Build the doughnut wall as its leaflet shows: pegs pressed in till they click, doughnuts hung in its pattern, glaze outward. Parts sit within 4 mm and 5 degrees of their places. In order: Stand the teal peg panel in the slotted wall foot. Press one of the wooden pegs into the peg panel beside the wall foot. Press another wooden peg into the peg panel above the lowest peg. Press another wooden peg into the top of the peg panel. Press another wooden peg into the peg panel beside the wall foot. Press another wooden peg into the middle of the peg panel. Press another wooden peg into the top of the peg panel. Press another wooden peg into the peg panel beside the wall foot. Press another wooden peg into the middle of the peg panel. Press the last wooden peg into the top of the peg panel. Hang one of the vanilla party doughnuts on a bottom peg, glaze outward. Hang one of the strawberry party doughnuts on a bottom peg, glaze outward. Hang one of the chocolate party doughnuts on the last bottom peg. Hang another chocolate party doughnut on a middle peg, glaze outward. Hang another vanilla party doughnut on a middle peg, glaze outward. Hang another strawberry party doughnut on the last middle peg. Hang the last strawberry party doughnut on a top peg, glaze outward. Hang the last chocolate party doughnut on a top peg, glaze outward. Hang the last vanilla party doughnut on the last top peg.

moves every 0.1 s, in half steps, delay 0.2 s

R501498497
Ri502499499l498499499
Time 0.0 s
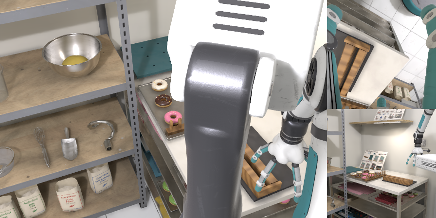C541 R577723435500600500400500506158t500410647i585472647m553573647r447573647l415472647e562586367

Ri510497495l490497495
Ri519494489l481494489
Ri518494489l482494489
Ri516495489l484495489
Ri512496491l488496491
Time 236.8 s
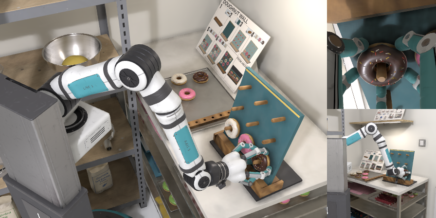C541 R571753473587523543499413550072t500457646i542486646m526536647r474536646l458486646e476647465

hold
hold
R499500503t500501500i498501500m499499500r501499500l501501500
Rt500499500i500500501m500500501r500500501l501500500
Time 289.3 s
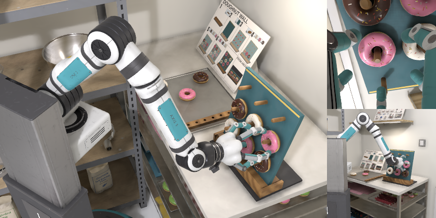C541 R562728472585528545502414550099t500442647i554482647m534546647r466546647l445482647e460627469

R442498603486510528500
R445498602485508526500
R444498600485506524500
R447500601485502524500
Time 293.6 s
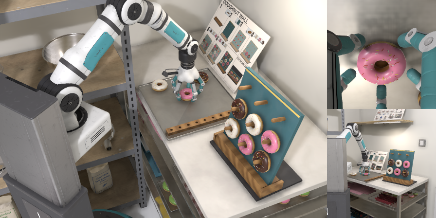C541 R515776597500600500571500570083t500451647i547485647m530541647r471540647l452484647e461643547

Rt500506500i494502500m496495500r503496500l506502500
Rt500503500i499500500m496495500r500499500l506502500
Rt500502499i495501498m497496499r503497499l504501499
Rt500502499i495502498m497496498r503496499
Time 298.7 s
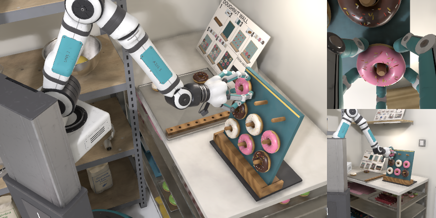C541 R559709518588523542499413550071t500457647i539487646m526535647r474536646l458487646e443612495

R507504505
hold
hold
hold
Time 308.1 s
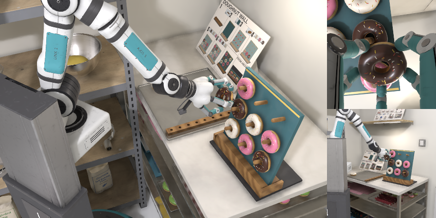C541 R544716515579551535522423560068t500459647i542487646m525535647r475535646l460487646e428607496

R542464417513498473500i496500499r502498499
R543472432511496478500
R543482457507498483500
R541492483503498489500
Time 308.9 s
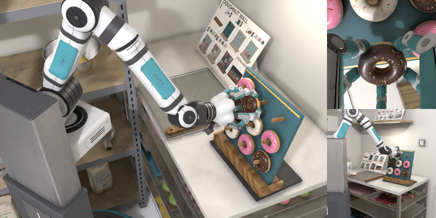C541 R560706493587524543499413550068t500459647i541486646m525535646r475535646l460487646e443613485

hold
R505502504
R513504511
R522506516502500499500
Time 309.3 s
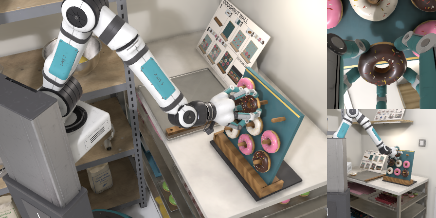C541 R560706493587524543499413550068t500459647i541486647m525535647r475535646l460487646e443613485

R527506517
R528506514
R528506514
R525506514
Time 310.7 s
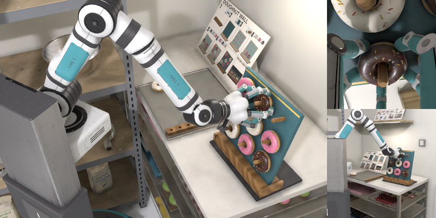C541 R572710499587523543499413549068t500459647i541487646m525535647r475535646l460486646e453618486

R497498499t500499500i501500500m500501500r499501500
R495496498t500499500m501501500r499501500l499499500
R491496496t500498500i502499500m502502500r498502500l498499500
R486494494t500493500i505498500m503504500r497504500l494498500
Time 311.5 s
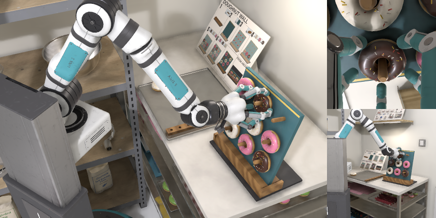C541 R569709497587523543499413549081t500452647i547485646m528540647r471539647l454485646e451616486

R423500516499504512500i502499500r498502500
R427516555498506522500
R437528581498508526500
R444534591497506529500
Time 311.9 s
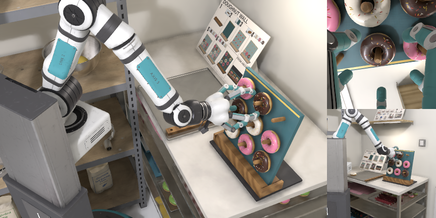C541 R555708495587527541503413550099t500442647i555482647m533546647r466547647l445482647e440611487

R449536591497504529500
R449534591496502527500
R449534591494502528500
R449534591494500528500
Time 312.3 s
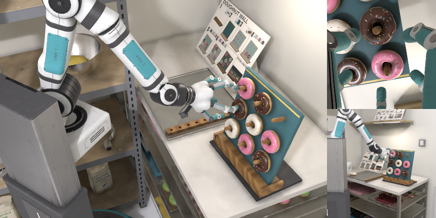C541 R542715514582544537523417550100t500442647i555482647m534547647r466547647l445482646e429607495

R450534590494500528500
R450536590494498528500
R450534590494498528500
R450534590493498529500
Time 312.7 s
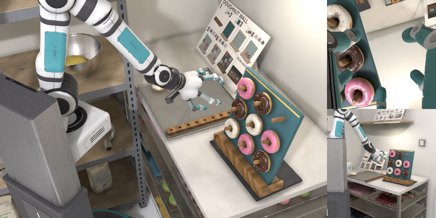C541 R531723533571561533540425553100t500442647i555482647m534547647r466547647l445482646e423606500

R449536591493500529500
R449536591493500529500
R450538593491500530500
R448538593491500530500
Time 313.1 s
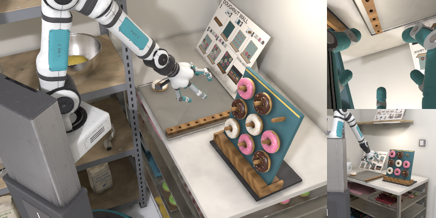C541 R521731552557577530554438557100t500442647i555482647m534547647r466547647l445482646e424606505

R446540594491502530500
R448538593492502532500
R449536591490504532500
R450534590490504532500
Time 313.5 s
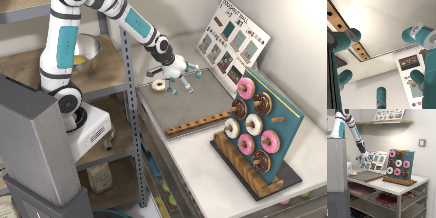C541 R510739572539589524566455559100t500442647i555482647m534547647r466547647l445482646e430609514

R450534590490506532500
R452534589492506532500
R451536587492506532500
R454536583492506532500
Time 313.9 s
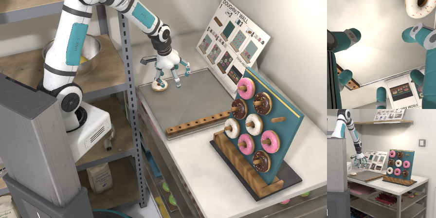C541 R498748592518597515577477559100t500442647i555482647m534547647r466547647l445482646e437616528

R461542571494506526500
R472546554497506520500
R483544532499504514500
R493538513
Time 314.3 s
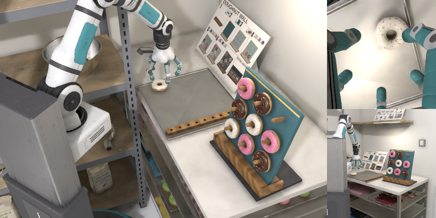C541 R488756610497600508583498556100t500442647i555482647m534547647r466547647l445482646e443627543

R498524501
hold
hold
hold
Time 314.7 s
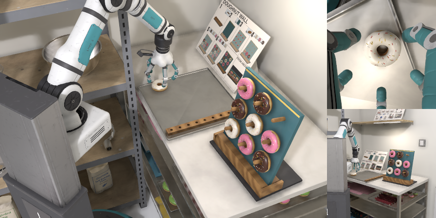C541 R486765614490599507584504555100t500442647i555482647m534547647r466547647l445482646e447633549

R498518501t500503500i497501500m498497500r502497500l503501500
R495538503t500505500i495502500m497496500r503496500l505502500
R493548504t500505500r503496500
R493544504t500505500i495502500m497496500r503496500l505502500
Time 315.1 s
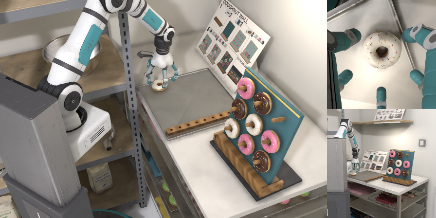C541 R485767615491599508584504555097t500443647i554482647m533546647r467546647l446482646e447634550

R496532500t500505500i495502500m497496500r503496500l505502500
R497520499t500505500i495501500m497496500r503496500l505502500
R499510498t500505500i495501500m497495500r503496500l505502500
Rt500506500i495501500m497495500r503496500l505501500
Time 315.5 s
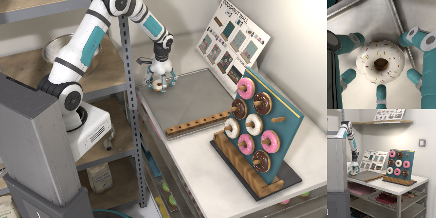C541 R484776616491599507584504555085t500450647i548484647m530541647r470541647l452484646e449639554

Rt500506500i495502500m497495500r503496500l505501500
Rt500506500i495502500m496495500r503496500l505501500
Rt500506500i495502500m496495500r503496500l505502500
Rt500501500i495502500m499499500r501500500l500501500
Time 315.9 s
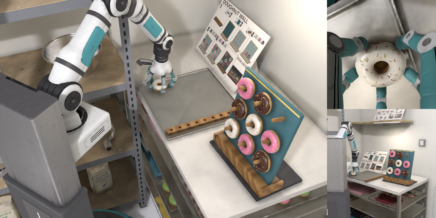C541 R484777616491599508584504555073t500456647i543486647m526536647r473537647l458486647e449640554

Rt500503499i498501500m498497499r502498500l502501500
Rt500504499i497501499m497495498r503496499l504501499
R501494497
R501478497m497496499r502496499
R502458495
R507440483501498497500t500503499
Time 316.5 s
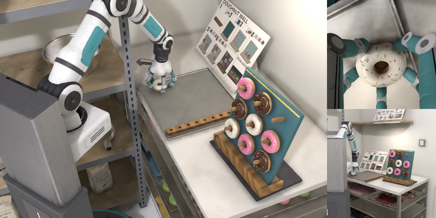C541 R484777616491599508584504555070t500458647i541487647m525535647r474536647l459487647e449640554

R515430469502498492500
R528434446502496483500
R539446425503494476500
R543456411504494473500
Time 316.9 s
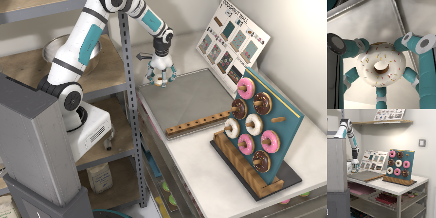C541 R486766613493599508583501555069t500458647i541487647m525534647r474535647l459486647e446632548

R546460408506494472500
R548462407507494471500
R548464407508496473500
R548464407506496474500
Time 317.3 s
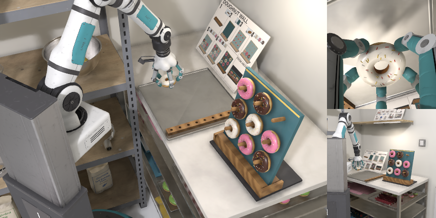C541 R495756595512599512579484559069t500459647i540487647m525534647r474535647l459486647e441620535

R549462408506496474500
R549462408508498473500
R548464407509500475500
R548464407509500475500
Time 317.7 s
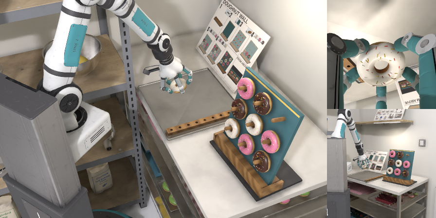C541 R506748576530594518572465560068t500459647i540487646m525534647r474535647l459487647e436613521

R549462406507500476500
R549460406507502476500
R549460406508502477500
R551460405508502477500
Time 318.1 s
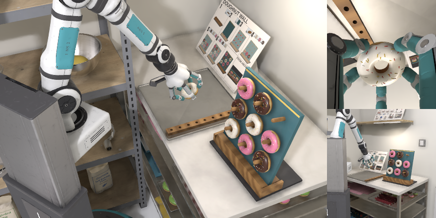C541 R516740557547585524564448557068t500459647i540487646m525534647r474535647l459487647e430608510

R551460405508502477500
R549460406508502477500
R550460407507502478500
R550462407506502477500
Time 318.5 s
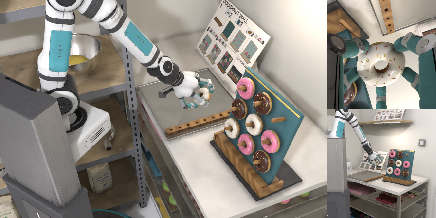C541 R527732537560574529554435553068t500459647i540487646m525534647r474534647l459487647e427607502

R549464408504500478500
R549464408505498479500
R549464408505498479500
R549464408505496479500
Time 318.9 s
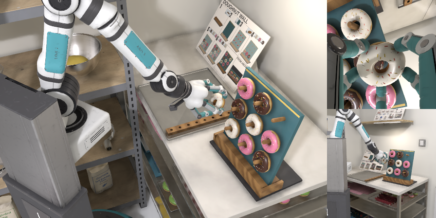C541 R537724518572562532543424549068t500459647i540487646m525534647r474534647l459487647e428607497

R549464408503494480500
R549464408502492478500
R550464410502492478500
R550464410500490479500
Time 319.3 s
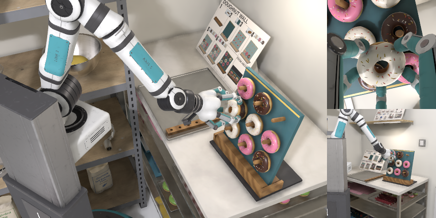C541 R548716498578550537530417548068t500459647i540487646m525533647r474534647l459487647e433609490

R550466415499486480500
R552472427498486483500
R552478445497488486500
R548488472499492489500
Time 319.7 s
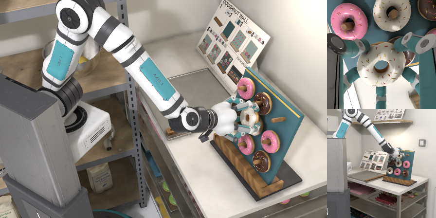C541 R559709479581538544513414550068t500459647i540487646m525533647r474534647l459487647e442613481

R540496494499496494500
R522500504
hold
Ri497500499m498499499r503498499
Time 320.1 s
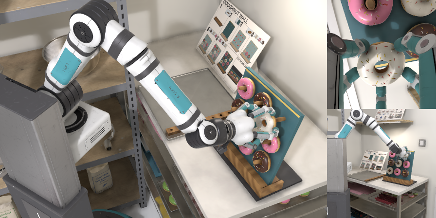C541 R569706471581532549503414551068t500459647i540487646m525533647r474534647l459487647e450619475

hold
hold
hold
R497498504
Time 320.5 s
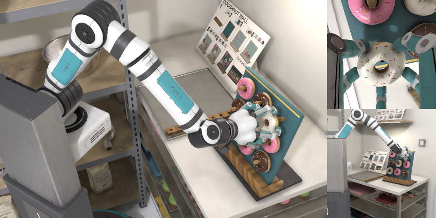C541 R570706472581532549503414551067t500459647i540487646m524534647r475534646l459487647e451619475

R497498506
hold
Rr501498499l504500499
hold
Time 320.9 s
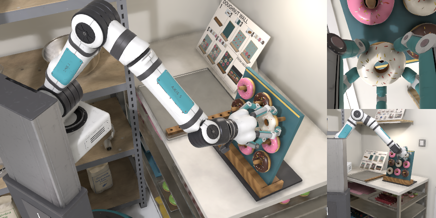C541 R570706472581532549503414551067t500459647i540486646m524534647r475534646l459487646e451619475

hold
R507500505499500498500
R517500511
R526504515
